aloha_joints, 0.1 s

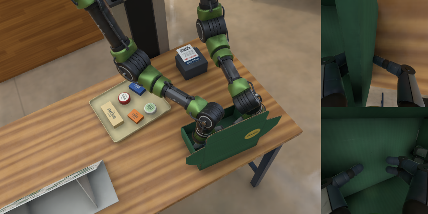R joints -26 18 69 -15 -95 -60, 523 16 16, 3 39 -92, 6 92 39, 45, tips 0 -31 129, 12 31 131, -12 31 131. L joints -11 13 74 -31 -91 -83, 535 172 7, -1 -15 -99, 8 99 -15, 12, tips 0 4 130, 12 -25 131, -12 -25 131. Torso joints 689. Base. Camera 940 -318 1141, -51 17 -84, 46 88 -10
[-0.188, 0.222, 1.298, -0.546, -1.580, -1.450, 0.09, 0.000, 0.004, 0.130, 0.012, -0.025, 0.131, -0.012, -0.025, 0.131, -0.453, 0.312, 1.202, -0.259, -1.662, -1.051, 0.36, 0.000, -0.031, 0.129, 0.012, 0.031, 0.131, -0.012, 0.031, 0.131, 0.689, 0.000, 0.000, 0.000]

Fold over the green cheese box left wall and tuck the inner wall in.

[-0.194, 0.227, 1.291, -0.556, -1.585, -1.444, 0.07, 0.000, 0.001, 0.128, 0.012, -0.024, 0.130, -0.012, -0.025, 0.130, -0.441, 0.308, 1.171, -0.242, -1.621, -1.058, 0.48, 0.000, -0.051, 0.134, 0.012, 0.031, 0.130, -0.012, 0.030, 0.131, 0.689, 0.000, 0.000, 0.000]
